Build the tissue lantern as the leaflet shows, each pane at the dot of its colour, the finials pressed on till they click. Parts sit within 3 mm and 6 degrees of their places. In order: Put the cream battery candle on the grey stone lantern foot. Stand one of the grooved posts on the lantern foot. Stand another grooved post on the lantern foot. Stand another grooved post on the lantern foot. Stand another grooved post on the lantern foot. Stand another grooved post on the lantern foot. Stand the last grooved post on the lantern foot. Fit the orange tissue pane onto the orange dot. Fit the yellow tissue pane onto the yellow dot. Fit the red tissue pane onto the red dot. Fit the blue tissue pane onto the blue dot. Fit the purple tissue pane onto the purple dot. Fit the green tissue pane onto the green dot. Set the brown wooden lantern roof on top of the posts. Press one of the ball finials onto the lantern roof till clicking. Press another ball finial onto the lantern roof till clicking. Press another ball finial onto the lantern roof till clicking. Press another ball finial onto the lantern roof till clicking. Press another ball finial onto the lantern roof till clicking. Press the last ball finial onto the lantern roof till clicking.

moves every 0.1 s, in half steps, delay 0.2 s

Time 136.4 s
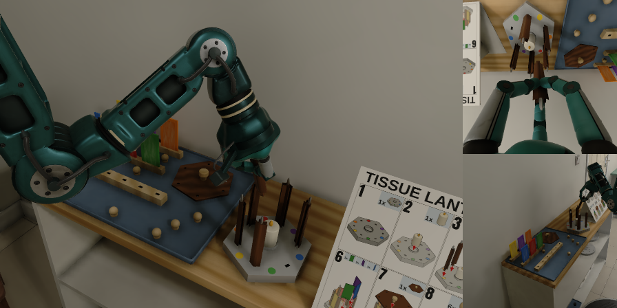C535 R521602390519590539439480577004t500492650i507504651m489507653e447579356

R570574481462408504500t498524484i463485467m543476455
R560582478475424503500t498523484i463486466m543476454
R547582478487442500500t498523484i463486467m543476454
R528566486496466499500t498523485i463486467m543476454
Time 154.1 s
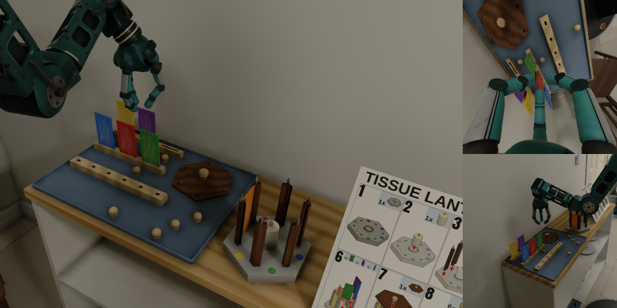C535 R447609459500600498402500479024t500480652i518510652m483510652e420572395

R502500500 B500500550
B500500542
B500500534
B500500525
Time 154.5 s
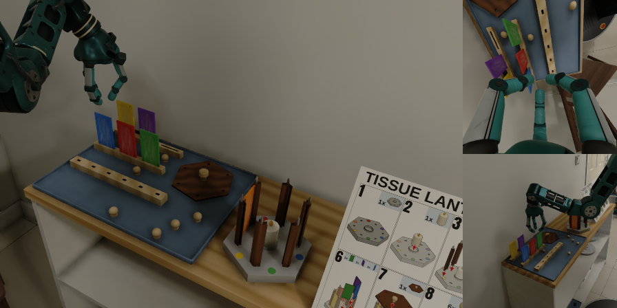C535 R426609464501600498407500463024t500480652i518510652m483510652e411572396

R502500500 B500500516
R504500499
hold
hold
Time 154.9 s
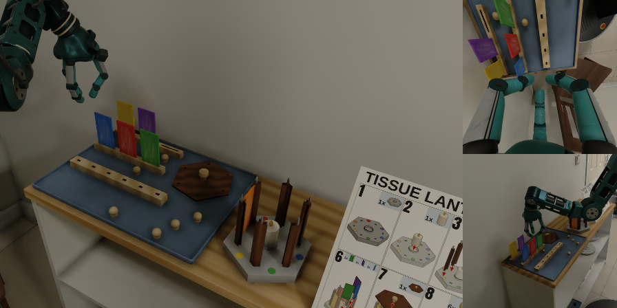C535 R418609464501600498410500457024t500480652i518510652m483510652e408572396

hold
hold
hold
R506506517500490500500
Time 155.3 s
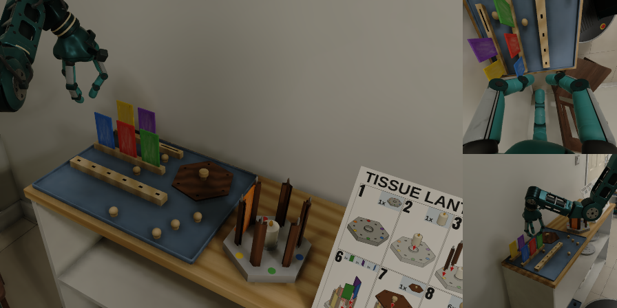C535 R418609464501600498410499457024t500480652i518510652m483510652e408572395

R515512540498478500500
R525520568498466502500
R532528591498454502500
R538534604500448502500
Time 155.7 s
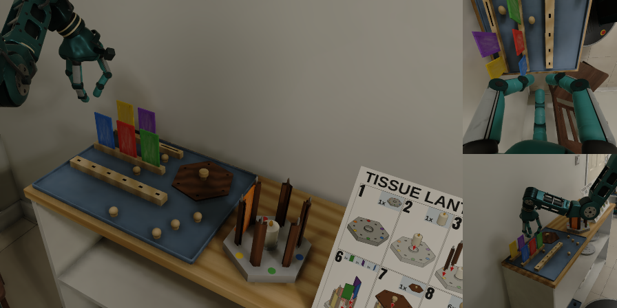C535 R421612472501600496417498444024t500480652i518510652m483510652e409569401

R540534604504446501500
R535528587508454501500
R527520566510466499500
R520512545510476499500
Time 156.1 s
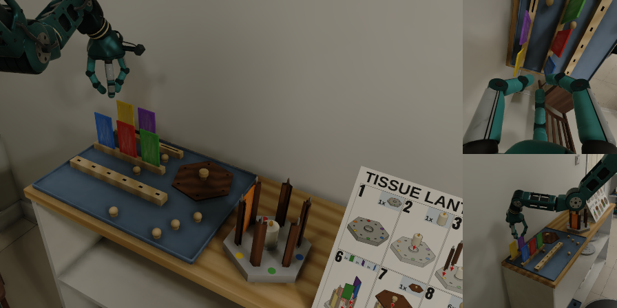C535 R429619493501600496443498418024t500480652i518510652m483510652e415559415

R512508528508484499500
R506504515
hold
R500500502502500500500
